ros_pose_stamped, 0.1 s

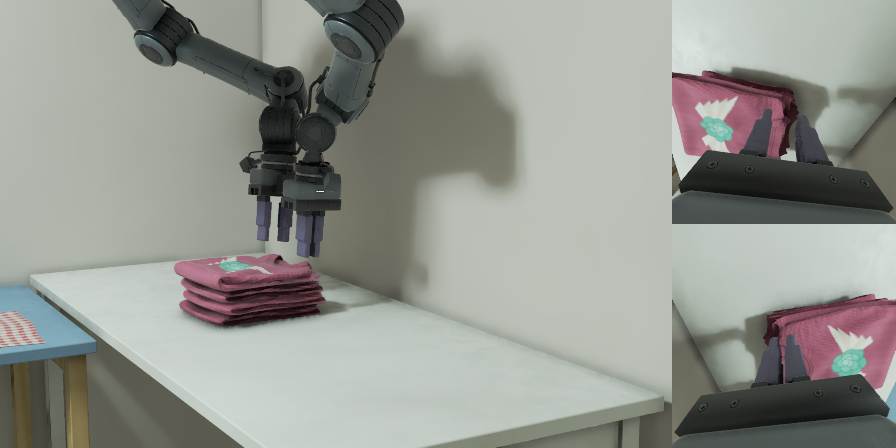R 350 -54 117, -7 3 -100, -100 0 7, 10. L 364 92 123, -13 -7 -99, 99 0 -13, 34. Base. Camera -631 -1607 437, 55 82 -15, 83 -56 0
right_pose: {position: {x: 0.3503, y: -0.0540, z: 0.1166}, orientation: {x: 0.708, y: -0.705, z: -0.036, w: 0.012}}
right_gripper: {position: 0.0099}
left_pose: {position: {x: 0.3644, y: 0.0916, z: 0.1226}, orientation: {x: -0.703, y: -0.708, z: 0.070, w: 0.022}}
left_gripper: {position: 0.0339}
base: {forward: 0.0000, left: 0.0000, turn_left: 0.000}

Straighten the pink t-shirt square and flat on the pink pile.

right_pose: {position: {x: 0.3489, y: -0.0529, z: 0.1157}, orientation: {x: 0.708, y: -0.705, z: -0.031, w: 0.009}}
right_gripper: {position: 0.0069}
left_pose: {position: {x: 0.3644, y: 0.0927, z: 0.1275}, orientation: {x: -0.702, y: -0.708, z: 0.074, w: 0.026}}
base: {forward: 0.0001, left: 0.0000, turn_left: 0.000}
